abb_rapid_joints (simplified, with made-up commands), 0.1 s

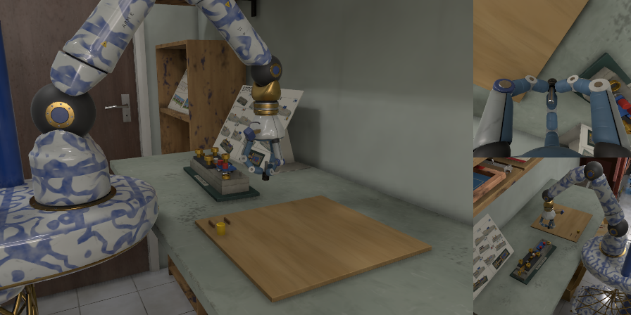R joints 10 29 13 109 -9 44 -88, 498 -4 85, 0 -1 -100, -9 100 -1, 12, tips 0 -14 132, 12 7 132, -12 6 132. Torso joints 587. Base. Camera 39 -784 351, 42 87 -24, 90 -44 -1
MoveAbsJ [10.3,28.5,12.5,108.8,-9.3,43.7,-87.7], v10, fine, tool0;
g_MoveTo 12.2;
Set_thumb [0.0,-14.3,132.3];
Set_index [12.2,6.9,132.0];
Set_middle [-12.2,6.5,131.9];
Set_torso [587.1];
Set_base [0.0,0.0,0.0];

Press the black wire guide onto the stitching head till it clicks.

MoveAbsJ [5.4,28.2,15.1,107.9,-10.2,45.9,-86.0], v300, fine, tool0;
g_MoveTo 0.0;
Set_thumb [0.0,-6.4,127.2];
Set_index [2.3,0.9,124.1];
Set_middle [-2.1,-0.3,123.9];
